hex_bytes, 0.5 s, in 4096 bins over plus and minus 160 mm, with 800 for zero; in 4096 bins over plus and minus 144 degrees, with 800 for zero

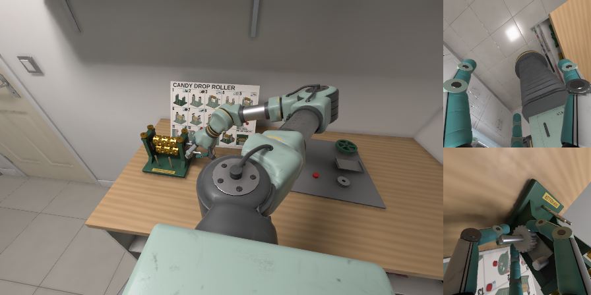R -121 517 533, -56 82 9, -81 -57 15, 38, tips 0 -23 144, 27 10 146, -27 10 145. L -425 149 -22, 0 100 0, 18 0 98, 142, tips 0 82 147, 71 -41 147, -71 -41 147. Base. Head -80 42. Camera 581, 0 67 74, 100 0 0

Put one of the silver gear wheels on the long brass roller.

800800800800800800A688007738148E485183970E8518347FC7FF7FF800800800000800800800800800800800800800800800800800800
